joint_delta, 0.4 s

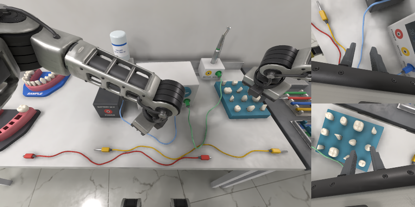R joints 105 63 -122 111 -120 79 -69, 457 -382 119, 27 -41 -87, -83 -55 0, 32. L joints 93 7 -110 112 -105 95 -17, 355 46 96, 28 35 -90, 83 -56 4, 35. Torso joints 416. Base. Head 0 50. Camera 117 0 484, 64 0 -77, 0 -100 0

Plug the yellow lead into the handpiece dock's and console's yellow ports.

R472591486614467589681505 L483585477578530533646503 B500500500
